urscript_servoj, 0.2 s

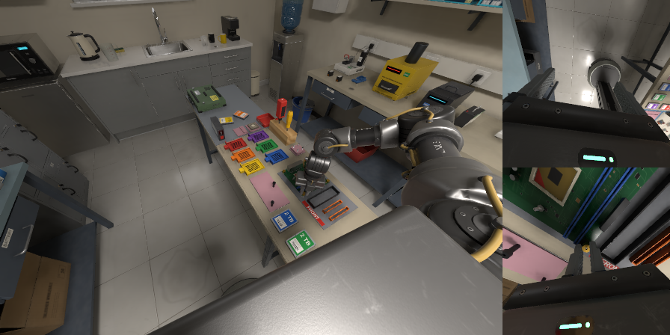R joints 76 60 -109 109 -62 -16 -10, 403 -413 40, 0 0 -100, -57 -82 0, 14. L joints -30 139 34 103 -73 38 136, 477 416 438, 0 0 -100, 0 -100 0, 110. Torso joints 872. Base. Camera 122 -30 703, 59 -25 -77, -39 -92 0
servoj([1.3301, 1.0526, -1.9054, 1.8977, -1.0831, -0.2813, -0.1685]) # right
rq_move(223) # right
servoj([-0.5221, 2.4253, 0.5988, 1.7911, -1.2712, 0.6673, 2.3708]) # left
rq_move(0) # left
set_torso([0.872])
set_base([0.000, 0.000, 0.0000])

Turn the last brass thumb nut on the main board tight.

servoj([1.3088, 1.0549, -1.8777, 1.8961, -1.0944, -0.2874, 0.3161]) # right
rq_move(234) # right
servoj([-0.5230, 2.4235, 0.5985, 1.7927, -1.2700, 0.6649, 2.3716]) # left
set_torso([0.873])
set_base([0.000, 0.000, 0.0002])
